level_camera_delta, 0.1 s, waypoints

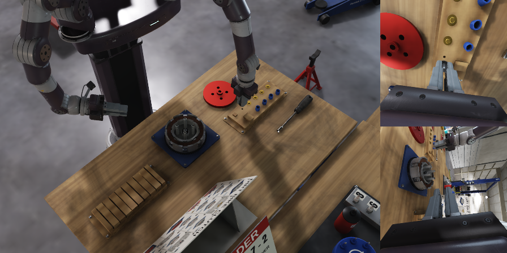R -266 1134 858, 98 19 -1, 19 -98 -2, 12. L 183 1246 981, 0 100 0, 71 0 -71, 10. Base. Camera 2173, -2 82 57, 100 2 0

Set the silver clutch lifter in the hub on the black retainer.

R499501499500500499500 L433453465499500502490
